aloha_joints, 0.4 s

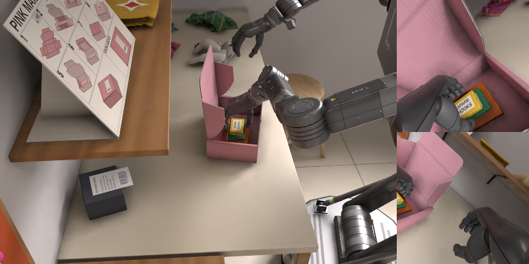R joints 56 70 -69 118 40 -42 45, 483 -259 972, 25 8 -97, 92 30 26, 34, tips 15 22 124, 21 71 125, 4 72 125, -12 73 122, -27 74 109. L joints 71 17 -99 93 32 -72 88, 490 -2 853, 0 0 -100, -100 3 0, 58, tips 15 -10 124, 21 -83 126, 4 -83 125, -12 -83 121, -27 -85 109. Torso joints 352. Base. Camera 441 1062 1750, 13 -74 -66, -99 -15 -2
[1.245, 0.300, -1.733, 1.619, 0.561, -1.256, 1.544, 0.60, 0.015, -0.010, 0.124, 0.021, -0.083, 0.126, 0.004, -0.083, 0.125, -0.012, -0.083, 0.121, -0.027, -0.085, 0.109, 0.977, 1.224, -1.203, 2.067, 0.703, -0.735, 0.790, 0.36, 0.015, 0.022, 0.124, 0.021, 0.071, 0.125, 0.004, 0.072, 0.125, -0.012, 0.073, 0.122, -0.027, 0.074, 0.109, 0.352, 0.000, 0.000, 0.000]

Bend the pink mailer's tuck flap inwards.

[1.315, 0.335, -1.716, 1.720, 0.623, -1.320, 1.548, 0.61, 0.015, -0.010, 0.124, 0.021, -0.084, 0.126, 0.004, -0.083, 0.125, -0.012, -0.084, 0.121, -0.027, -0.086, 0.109, 0.975, 1.223, -1.203, 2.066, 0.699, -0.734, 0.792, 0.36, 0.015, 0.022, 0.125, 0.021, 0.071, 0.125, 0.004, 0.072, 0.125, -0.012, 0.072, 0.122, -0.027, 0.074, 0.109, 0.353, 0.000, 0.000, 0.000]
